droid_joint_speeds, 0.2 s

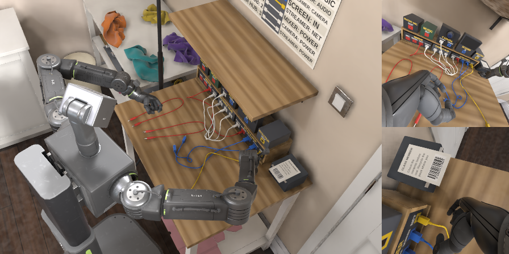R joints 94 51 -118 87 82 -42 168, 629 -270 66, 65 57 -51, -16 -56 -81, 28, tips 13 12 91, 13 68 93, 5 37 62, -8 34 55, -18 33 50. L joints 92 74 -101 128 96 -31 79, 430 122 193, -22 -86 -47, -91 1 41, 10, tips 15 -23 91, 15 -55 91, 6 -37 63, -8 -34 55, -18 -33 50. Torso joints 667. Base. Camera -209 -679 1395, 45 42 -78, 72 -69 4

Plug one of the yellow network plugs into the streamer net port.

[-0.51, -0.15, 0.63, -0.28, -0.40, -0.37, 0.06, 0.82, 0.004, 0.035, 0.005, 0.005, -0.038, 0.002, 0.000, 0.000, 0.000, 0.000, 0.000, 0.000, 0.000, 0.000, 0.000, 0.16, -0.01, -0.15, 0.01, 0.03, 0.02, 0.00, 0.87, 0.000, 0.000, 0.000, 0.000, 0.000, 0.000, 0.000, 0.000, 0.000, 0.000, 0.000, 0.000, 0.000, 0.000, 0.000, -0.007, 0.000, 0.000, 0.00]
